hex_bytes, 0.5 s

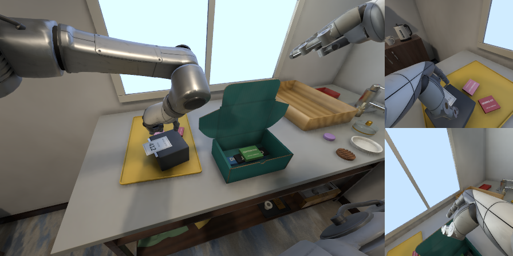R 246 81 392, -63 64 44, 57 0 82, 12, tips 15 30 134, 16 71 135, 7 47 80, -11 44 72. L -100 328 420, 6 91 41, 100 -5 -3, 44, tips 12 -9 134, 17 -92 135, 6 -47 80, -11 -43 71. Base. Head -22 38. Camera 463, 0 62 78, 100 0 0

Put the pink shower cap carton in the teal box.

800800800800800800E0F800800800800800800800800800800800800B305EEAE29FF7A33F8933800800800800800800800800800800800800800800800800800
